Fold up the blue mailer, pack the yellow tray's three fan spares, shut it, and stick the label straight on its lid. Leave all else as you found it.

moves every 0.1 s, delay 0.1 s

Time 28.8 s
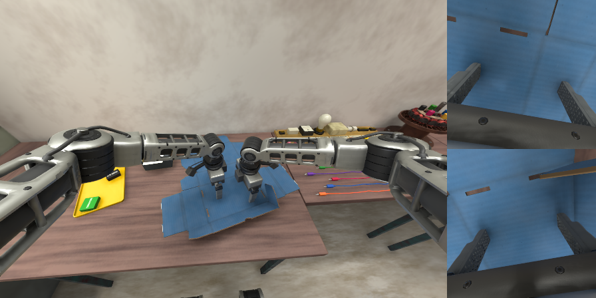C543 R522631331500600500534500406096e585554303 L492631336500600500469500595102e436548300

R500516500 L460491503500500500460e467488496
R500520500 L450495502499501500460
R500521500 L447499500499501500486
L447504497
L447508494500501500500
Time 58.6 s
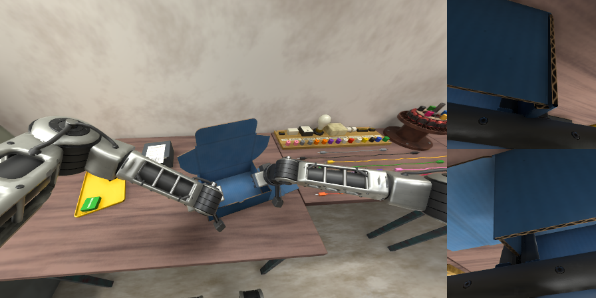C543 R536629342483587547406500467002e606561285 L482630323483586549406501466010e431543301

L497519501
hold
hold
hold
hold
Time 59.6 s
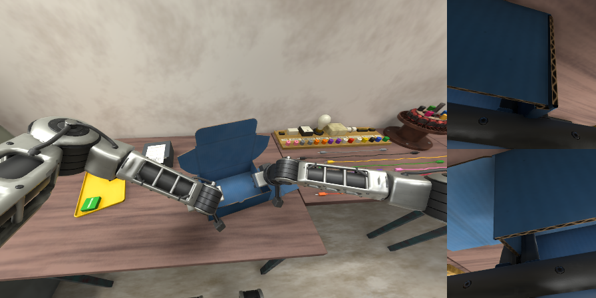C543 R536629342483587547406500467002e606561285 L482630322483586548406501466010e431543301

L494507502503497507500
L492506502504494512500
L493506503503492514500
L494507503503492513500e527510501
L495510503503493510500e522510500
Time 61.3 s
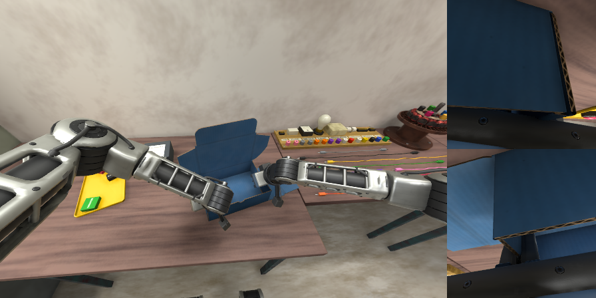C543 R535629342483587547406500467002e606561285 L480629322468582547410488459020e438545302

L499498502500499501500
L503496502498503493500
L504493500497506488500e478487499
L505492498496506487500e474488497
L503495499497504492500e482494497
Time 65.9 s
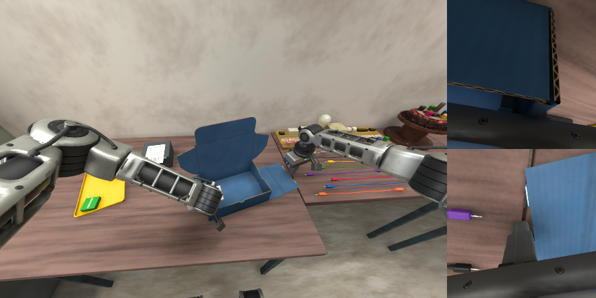C543 R576633353500600500408500461000e603554291 L481630323483585549406500466009e430544300

R489504497
R491502498
R493501498500500502500
R493500499506500504500
R493498499513500506500
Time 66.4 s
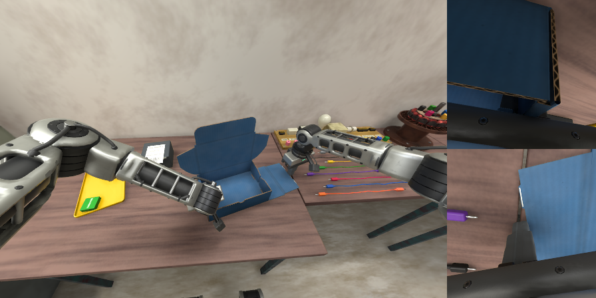C543 R574632352501600502408502461000e605554289 L481629323482585549406500466009e430544300

R493497498517499508500e524494477
R492496498516500508500
R491496498509505508500
R491494499502510508500
R491489498496508512500
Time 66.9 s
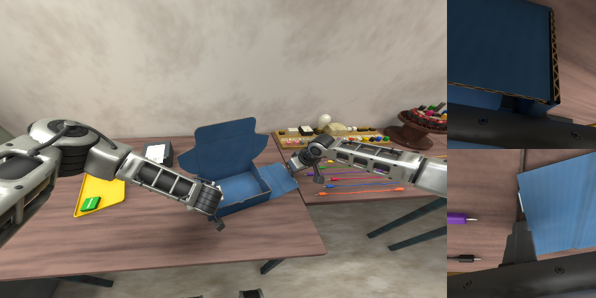C543 R574630352492596526405501467000e614552280 L481629323483585549406500467009e430544300

R491484499494503516500
R490482498493500518500
R490481498493500519500
R489482498493500519500
R488482498494499518500
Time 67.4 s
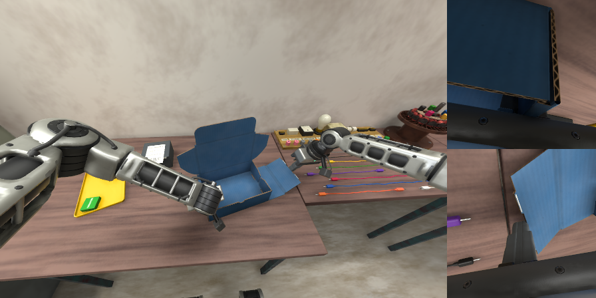C543 R571622351470594518407475474000e616550278 L481629323483585549406500467009e430544300

R485480497495496518500
R482479496495494517500
R478478494492494516500
R475479493490494515510
R475485493490494509509
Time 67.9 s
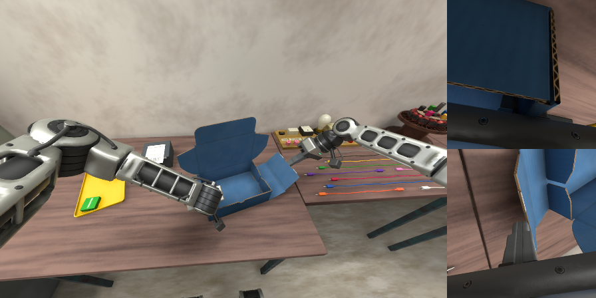C543 R564611348443582505421446473000e615551278 L481629323483585549406500467009e430544300

R477492493490494502516
R477496493490493499500e487498517
R479498494491493499524
R482502495494495499500
R485507496496497499524
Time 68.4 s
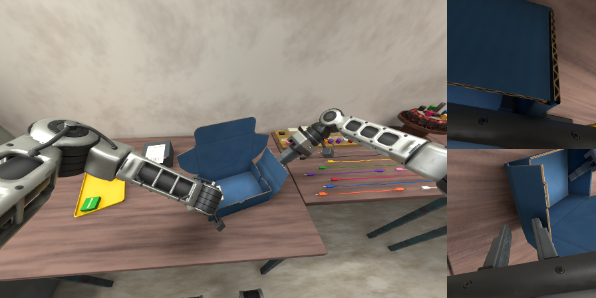C543 R551606344438577482428436474040e608552287 L481630323483585549406500467009e430544300

R487510497
R488510497498499500518
R490510497499499501500
R491510498499499502508
R490510498
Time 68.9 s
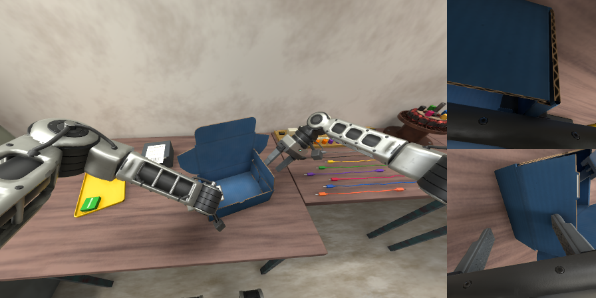C543 R545610341439576478429435475090e605555289 L481630323483585549406500467009e430544300

R489508497500500500488
R485507496
R483507495500500499483
R481506495500500498500
R484506495501500496491
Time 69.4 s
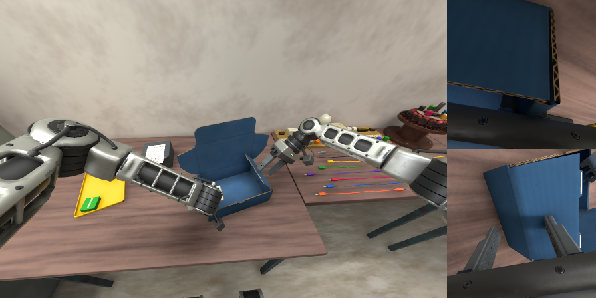C543 R538613339438575478429434474060e604556289 L481630323483585549406500467009e430544300

R486503496503500492500
R490503497504500488500
R493504499505500484500
R496506500506500482500
R497506500506500482500e492489512
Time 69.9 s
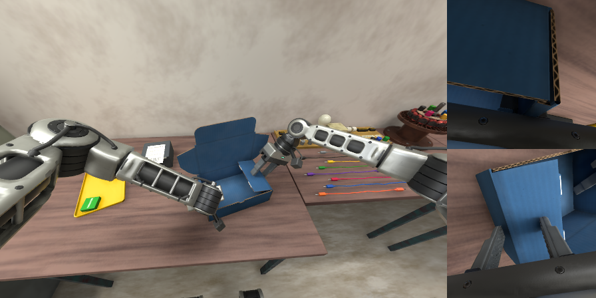C543 R533615337455588484417452471051e602554292 L481630323483585549406500467009e430544300

R498507500506500482500
R499508501506500481500
R500509501506500481497
R500509501506500481500
R500510502507500482496
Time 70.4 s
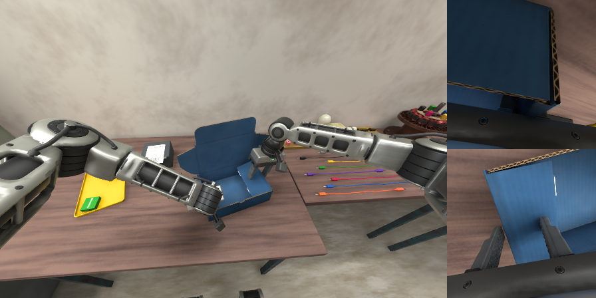C543 R532618337483598494407482467050e597551297 L481630323483585549406500467009e430544300

R502513504511500488500
R503516506516501494500
R505517507518501496500
R504516507519502497492
R503514507518502500500
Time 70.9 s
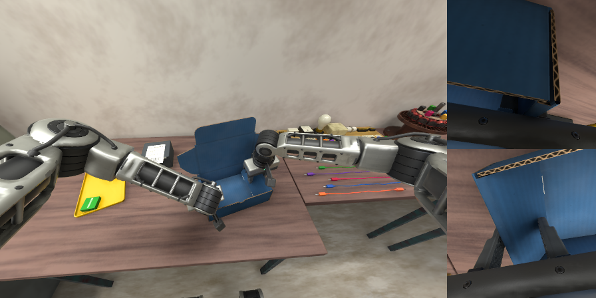C543 R533624339503598517406509468046e594552299 L481630323483585549406500467009e430544300

R502512507517500504490
R504509507514500505490
R506510505511501504490e510504490
R508510506512502502490
R508512507515504500490
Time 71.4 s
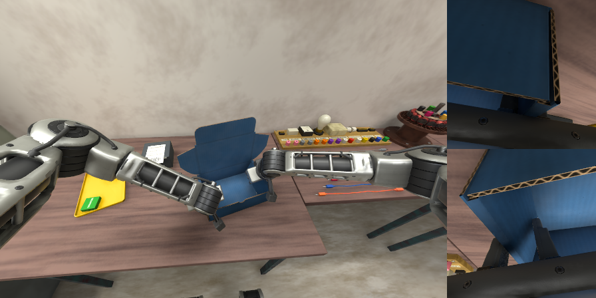C543 R535625342498590544405512471028e600554294 L482630323483585549406500466009e430544301

R506516506512505499500
R504521504
R505525504503502499500
R505529504502502499495
R506533504501503498500
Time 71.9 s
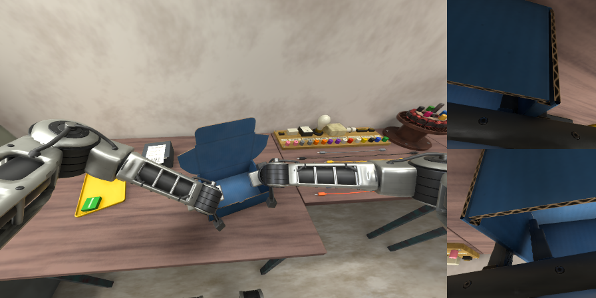C543 R536625344498581558404515475022e602557292 L481630324483585549406501466009e430545301

R507536504501504498500
R500504504499500500500 L500503503499500500500
hold
hold
hold
